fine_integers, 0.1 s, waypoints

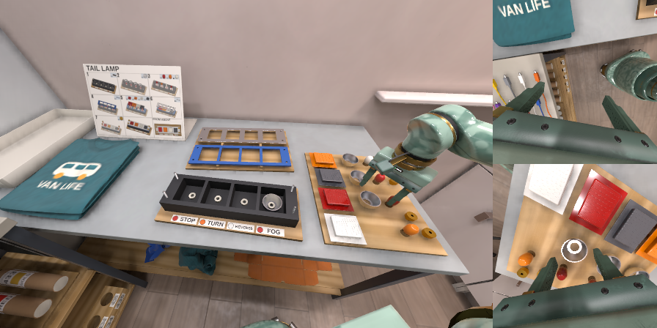R 376 -451 853, 0 0 -100, 94 34 0, 68. L 424 445 994, 0 0 -100, -66 -75 0, 110. Base. Head -14 46. Camera 203 -20 1243, 68 -17 -72, -25 -97 0
37571,-45143,85250,18023,25672,-13,6801,42441,44455,99354,-29352,11069,-22,11000,0,0,0,-2488,7966

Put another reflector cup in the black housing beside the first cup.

37636,-45077,85220,18020,25666,-17,6801,42418,44492,99319,-29353,11071,-21,11000,29,-24,1,-2431,7966
